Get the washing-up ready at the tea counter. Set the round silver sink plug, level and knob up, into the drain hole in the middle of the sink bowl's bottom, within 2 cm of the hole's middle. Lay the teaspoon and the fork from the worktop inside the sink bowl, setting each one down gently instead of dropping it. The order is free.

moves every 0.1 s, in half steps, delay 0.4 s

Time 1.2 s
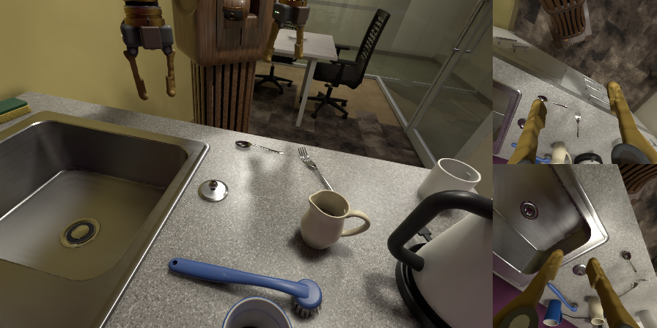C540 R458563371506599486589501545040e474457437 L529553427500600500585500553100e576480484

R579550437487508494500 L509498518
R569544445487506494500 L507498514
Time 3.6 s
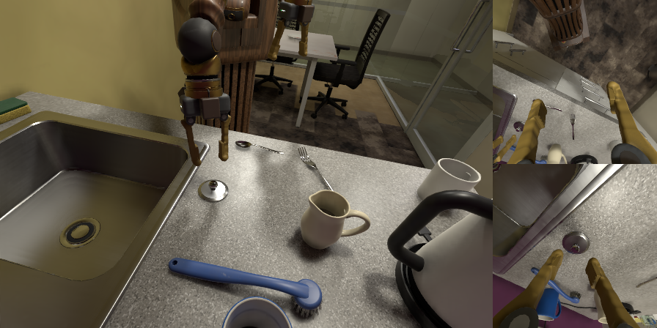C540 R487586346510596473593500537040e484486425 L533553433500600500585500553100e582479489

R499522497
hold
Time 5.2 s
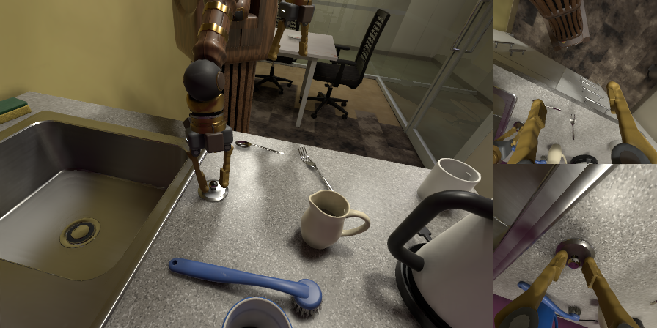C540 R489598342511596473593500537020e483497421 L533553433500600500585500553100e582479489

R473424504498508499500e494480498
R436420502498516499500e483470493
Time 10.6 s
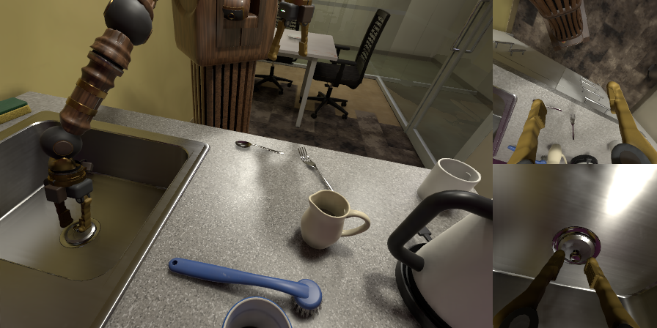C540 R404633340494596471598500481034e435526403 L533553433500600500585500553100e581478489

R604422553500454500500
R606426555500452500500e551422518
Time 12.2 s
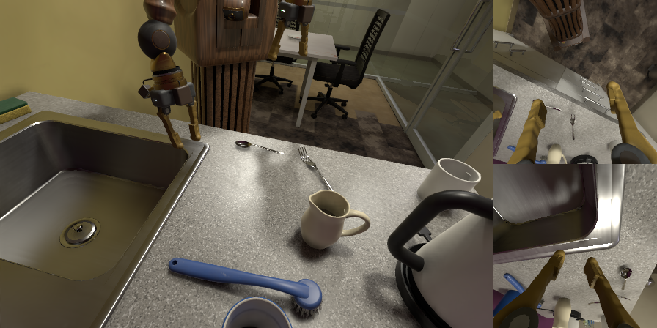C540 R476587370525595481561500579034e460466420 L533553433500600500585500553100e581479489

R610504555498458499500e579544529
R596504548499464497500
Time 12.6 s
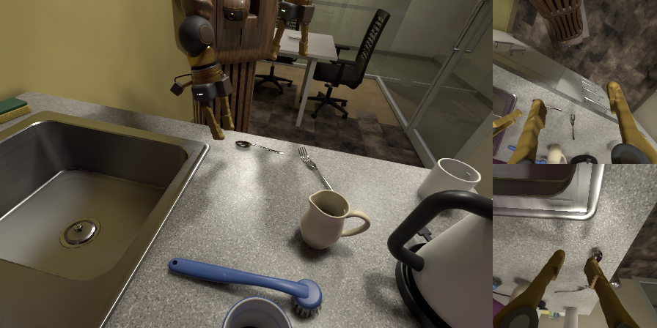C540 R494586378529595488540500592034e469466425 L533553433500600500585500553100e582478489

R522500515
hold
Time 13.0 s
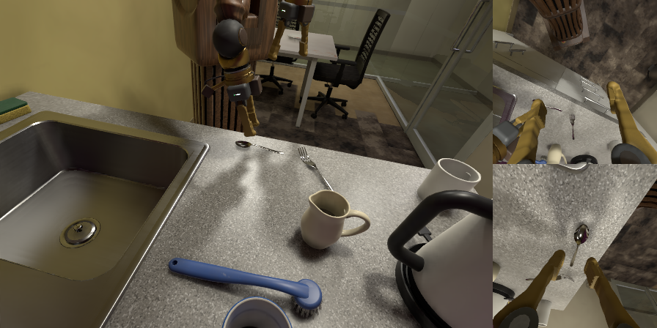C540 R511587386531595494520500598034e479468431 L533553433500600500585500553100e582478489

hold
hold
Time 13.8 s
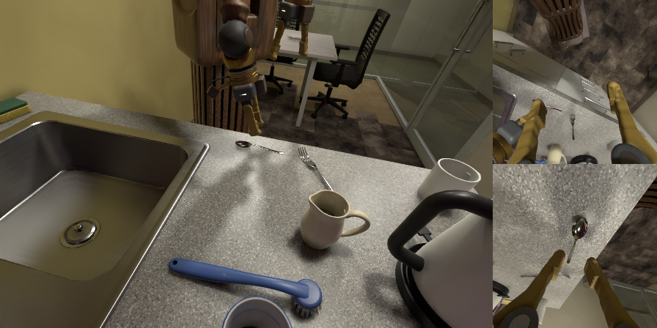C540 R513587387532595495517500599034e481469432 L533553433500600500585500553100e582478489

R517564497
R514552497500502500500
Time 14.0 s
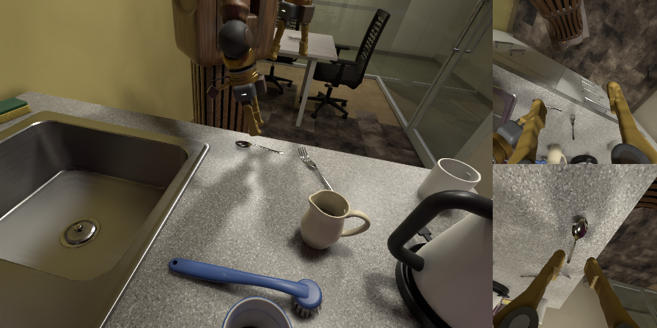C540 R513587387532595495517500599034e481469432 L533553433500600500585500553100e582478489

R509540501
R502524501
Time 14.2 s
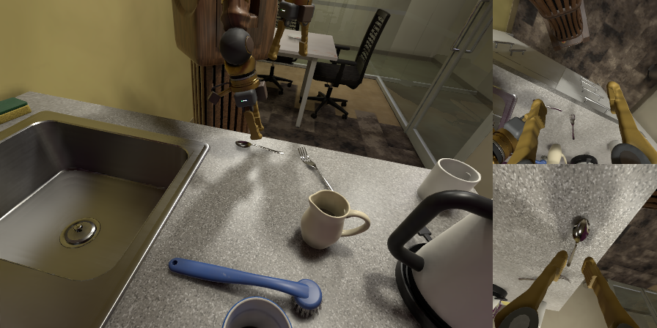C540 R515593386532595495517500599025e482474429 L533553433500600500585500553100e582478489

R499510502
hold
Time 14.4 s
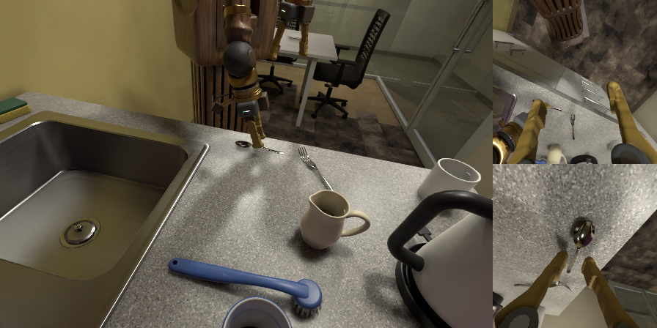C540 R516597385532595495517500599025e482477428 L533553433500600500585500553100e582478489

hold
R496506502499500497490
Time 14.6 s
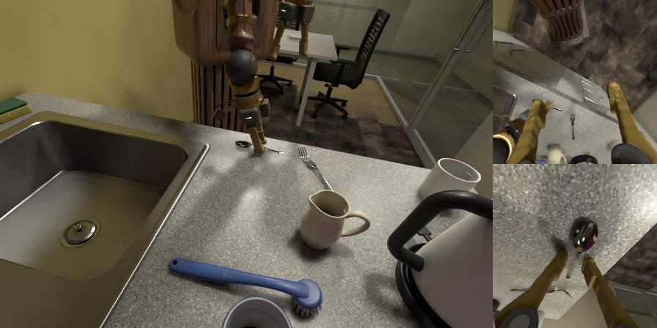C540 R517601385531595495517500598025e484481428 L533553433500600500585500553100e582478489

R496506502499500497490
R496506502499502497490
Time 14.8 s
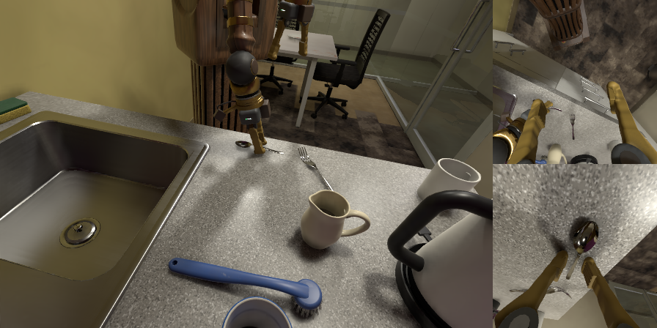C540 R517601385531595495517500598025e484482427 L533553433500600500585500553100e582478489

R496506502500502500492
R497504505500502500492
R497504505500500500490
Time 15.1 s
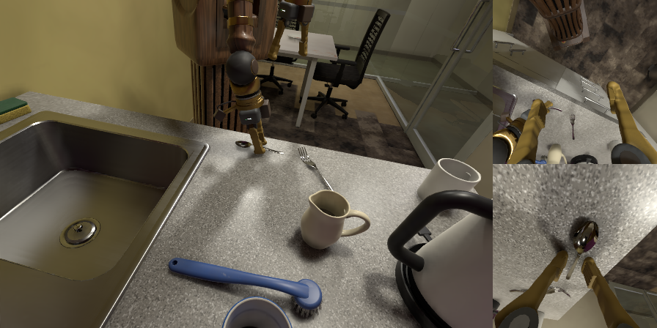C540 R517601385531595495517500599025e484482427 L533553433500600500585500553100e582478489

hold
hold
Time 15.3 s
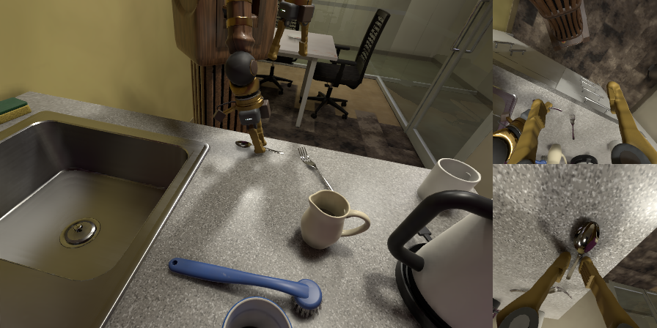C540 R517601385532595494518500598013e484482427 L533553433500600500585500553100e582478489

R495498504
R491478503
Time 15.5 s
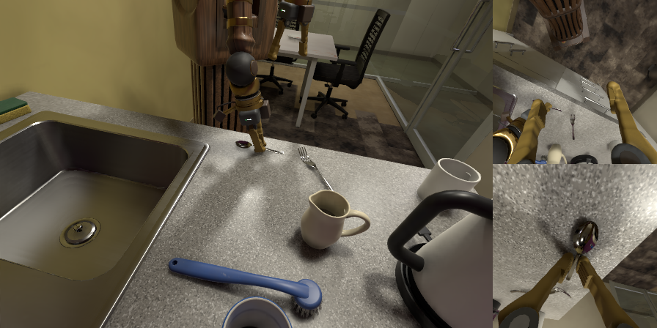C540 R517601385531595495518500598006e484482427 L533553433500600500585500553100e582478489

R486454500e503494507
R482432498
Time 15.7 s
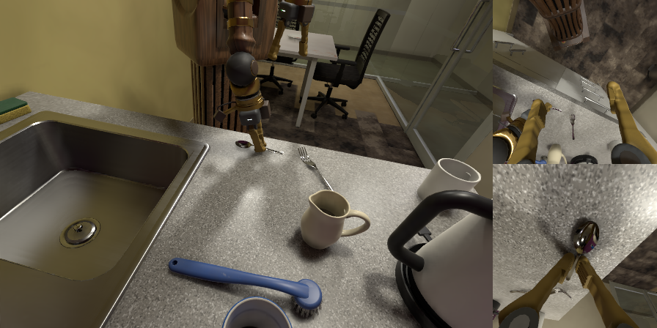C540 R517601385531595495518500598004e484482427 L533553433500600500585500553100e582478489

R479430498
R484450499
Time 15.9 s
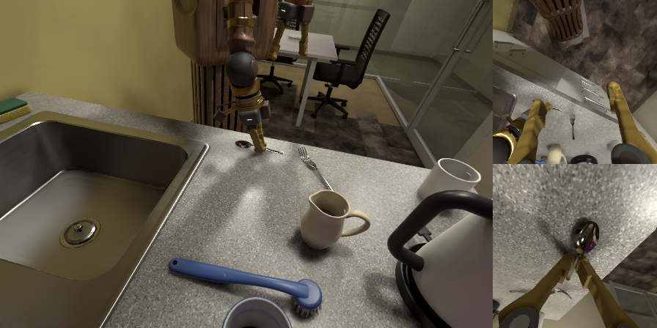C540 R517601385531595495517500598004e484482427 L533553433500600500585500553100e582478489

R490474500
hold
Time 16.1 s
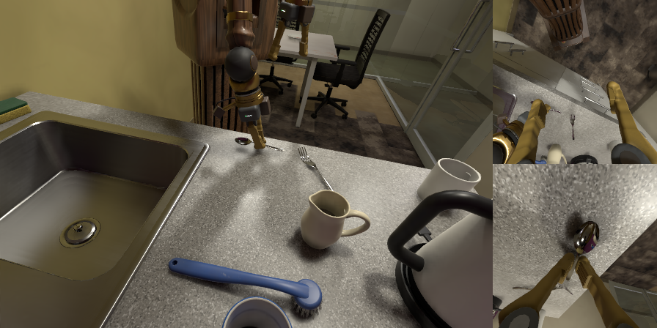C540 R516595384532595495518500598004e483477429 L533553433500600500585500553100e582478489

hold
hold
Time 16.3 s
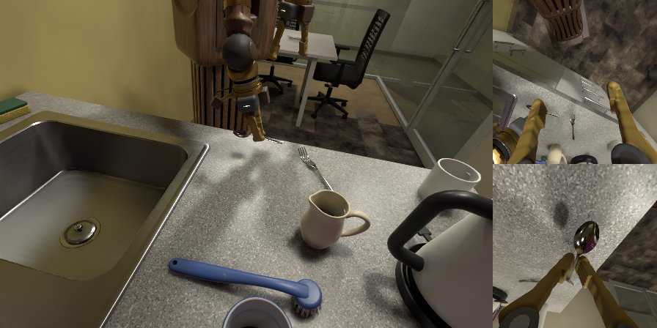C540 R515591384532595495518500598004e482475430 L533553433500600500585500553100e582478489

R463488494498502499500
R429478483498504499500
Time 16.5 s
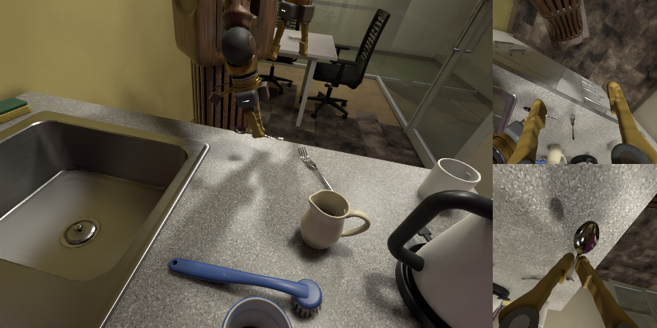C540 R515589384531595495517500598004e482472431 L533553433500600500585500553100e582478489

R394468471499508497500
R377464467501508498500e445492460
R371464466500508500500e442492461
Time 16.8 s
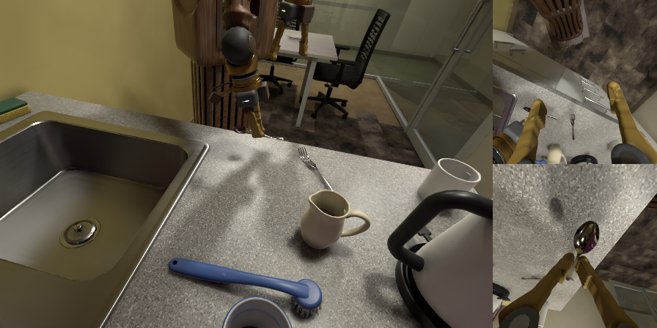C540 R514589384531595495517500598004e482472431 L533553433500600500585500553100e582478489

R369462465500508500500
R369462465500508500500
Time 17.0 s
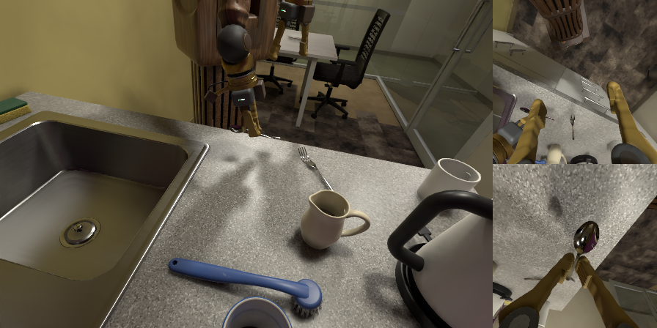C540 R510588383531595494518500598004e479470430 L534553433500600500585500553100e582478489

R368462466500510500500
R368464466499510502500e453508473
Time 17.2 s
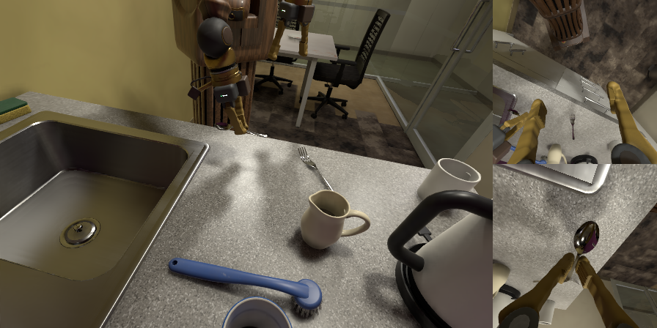C540 R497584379532594493521500598004e469465425 L533553433500600500585500553100e582478489

R368472466499510502500
R367490465499510502500
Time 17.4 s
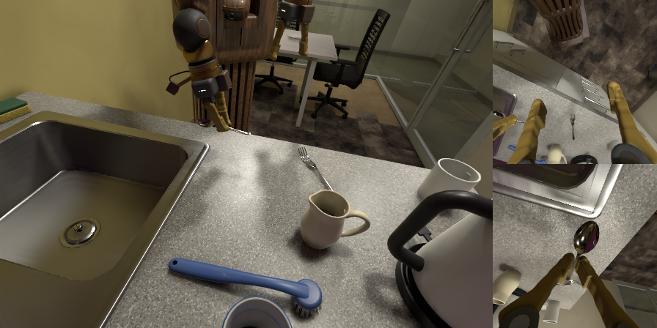C540 R489581376532595493523500597004e466464424 L533553433500600500585500553100e582478489

R369512465500510500500
R383546469500510500500
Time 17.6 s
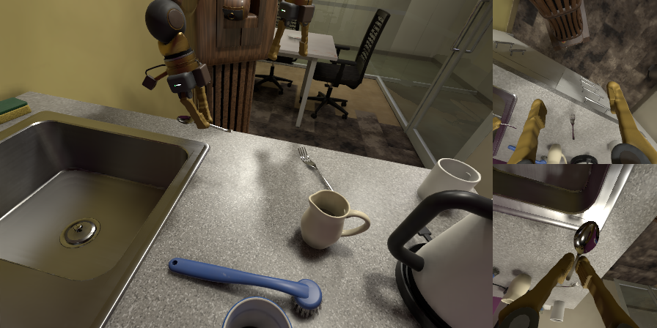C540 R478578373532594492525499597004e459461423 L533553433500600500585500553100e582478489

R401578474500512500500e452588436
R425606483499512502500e457606435
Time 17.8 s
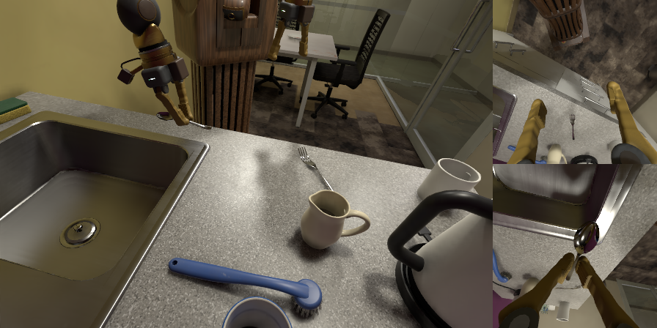C540 R464575369531595491529500596004e450460421 L533553433500600500585500553100e582478489

R446620487497510501500
R461628493497510501500
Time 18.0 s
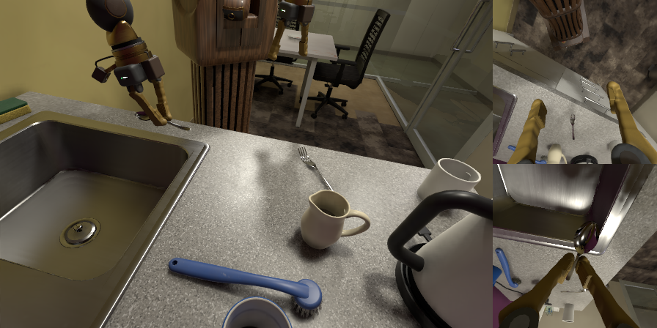C540 R456576367531595490531500595004e447461419 L533553433500600500585500553100e582478489

R470632494497510501500
R475634498497510501500
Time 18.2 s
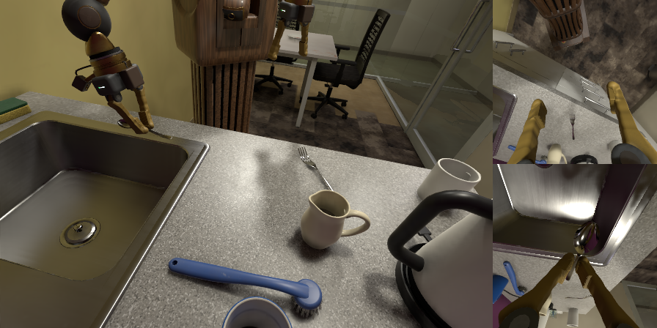C540 R445584364531595490535499594004e438470412 L533553433500600500585500553100e582478489

R477634499497508501500e497646469
R480632501498508499500e502648479
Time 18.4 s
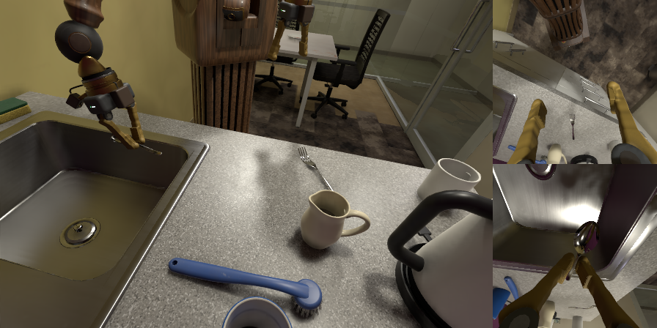C540 R441595363531595489537499593004e433478407 L533553433500600500585500553100e582479490

R484626502500508500500e510648490 Le500518490
R489614505500508500500e520638499
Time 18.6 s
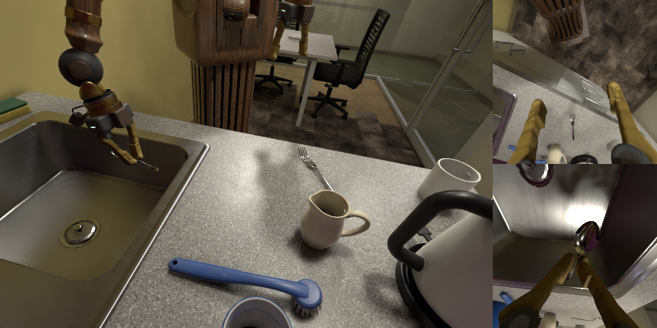C540 R439604362530595488539499592004e432483406 L533553433500600500585500553100e582479490

R494596506
R498574506497504501500
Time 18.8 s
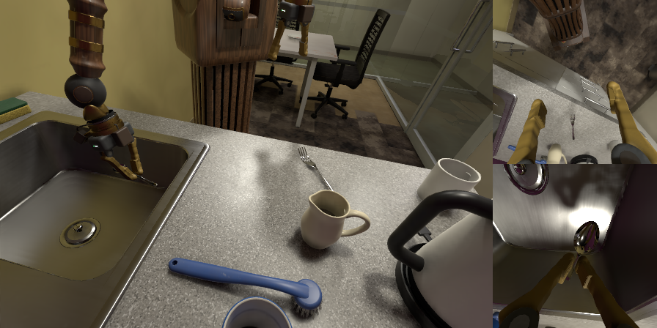C540 R437615361529595487541500591004e430494403 L533553433500600500585500553100e582478490

R501554506
R501530506
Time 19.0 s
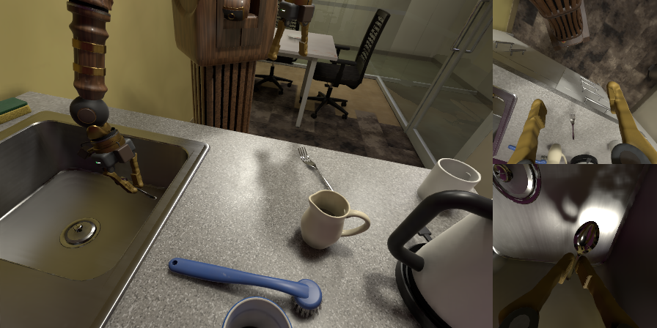C540 R435630361529595487544499590004e428510402 L533553433500600500585500553100e582478489

R498512506
hold
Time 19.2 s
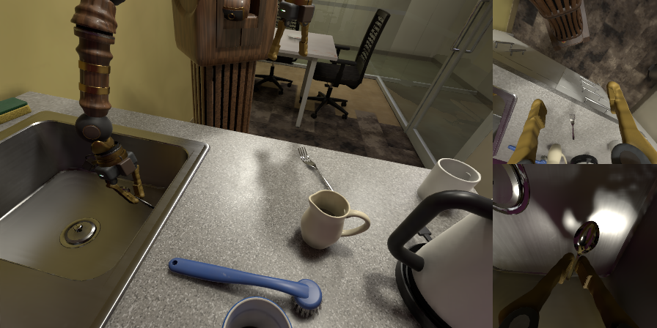C540 R434636361529595487545499589004e428514402 L533553433500600500585500553100e582478489

hold
hold
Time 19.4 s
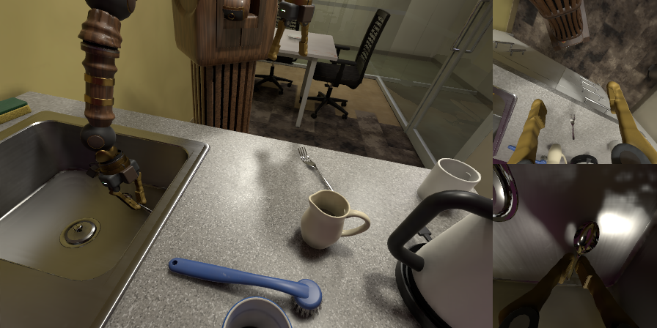C540 R434642361529595486545499589004e428520402 L533553433500600500585500553100e582478489

R498498506500500500520
hold
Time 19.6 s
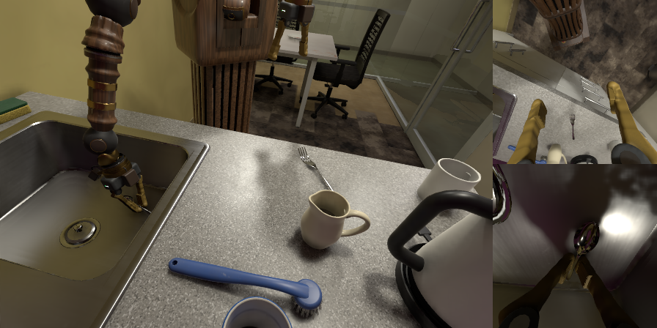C540 R435644361529595486546500589004e428522403 L533553433500600500585500553100e582478489

hold
hold
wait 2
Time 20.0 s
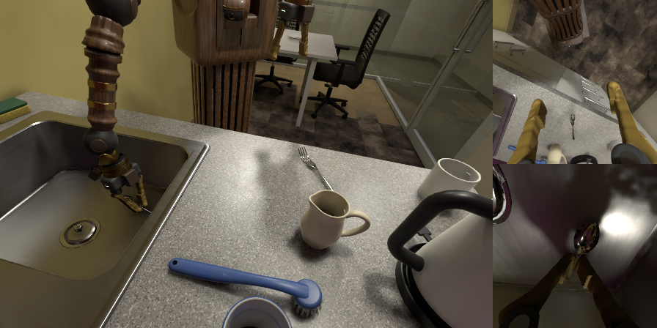C540 R435644361529595485546500589004e429522403 L533553433500600500585500553100e582478489

R494502498498502499500
hold
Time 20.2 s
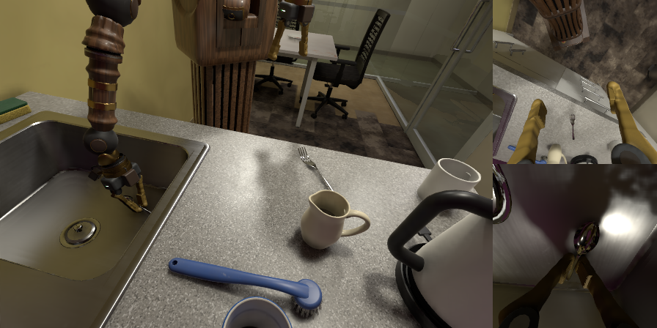C540 R435644361528595486545500589004e429522403 L533553433500600500585500553100e582478489

hold
Re509528504
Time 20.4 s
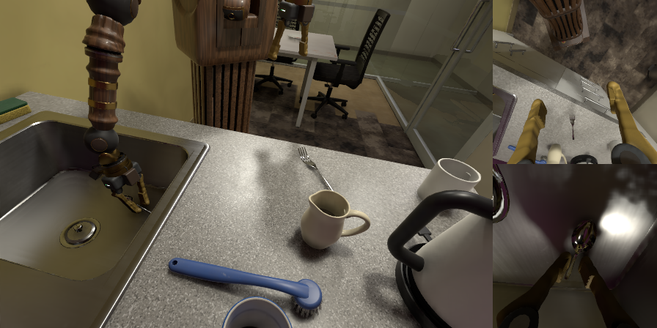C540 R435643362529595486545499589021e429522403 L533553434500600500585500553100e582478489

Re499524504
R493488503
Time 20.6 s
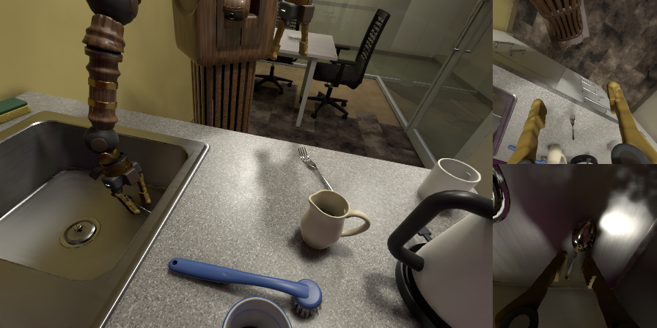C540 R435643361529595486546500589025e429522402 L533553433500600500585500553100e582478489

R493458503
R499422502498504499500
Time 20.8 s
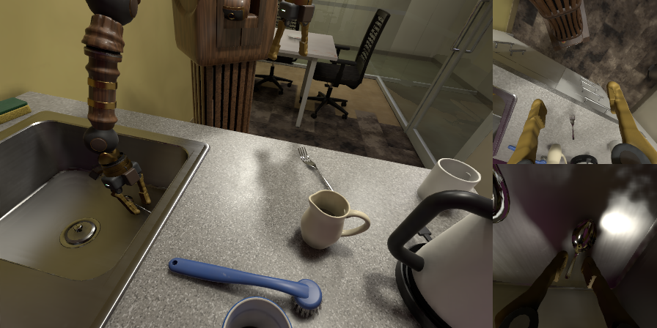C540 R435643361529595485546500589025e428522403 L533553433500600500585500553100e582478489

R509388504497510498500
R517372507495516497500e510390500
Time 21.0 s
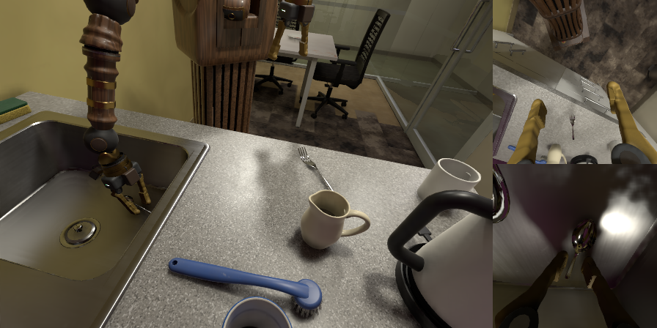C540 R435643361529595486546500589025e425521403 L533553433500600500585500553100e582479489

R527368506495518497500e513388506
R537370506495520497500
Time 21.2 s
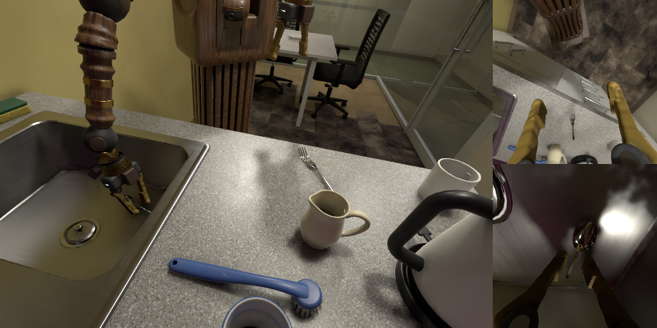C540 R435642361529595486546499589026e425519402 L533553433500600500585500553100e582479489

R544372506495520497500
R553374507493522496500
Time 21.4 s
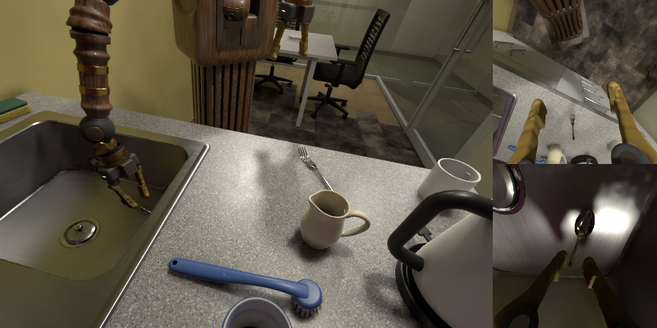C540 R436633361529594484548500588026e423510402 L533553433500600500585500553100e582479489

R564382509493522496500
R579398512494524494500e556432521
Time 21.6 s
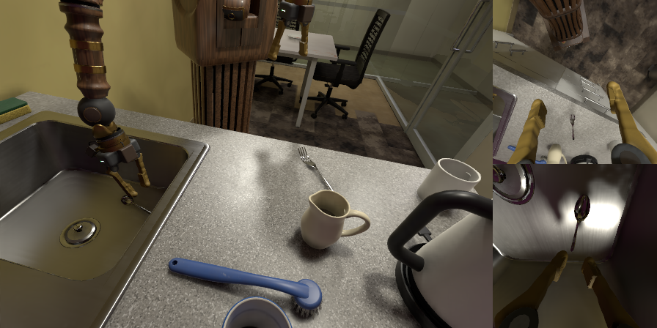C540 R438622361529594481552501585026e420499403 L533553433500600500585500553100e582478489

R594416515494524494500e553454514
R607438520496524495500e535486502
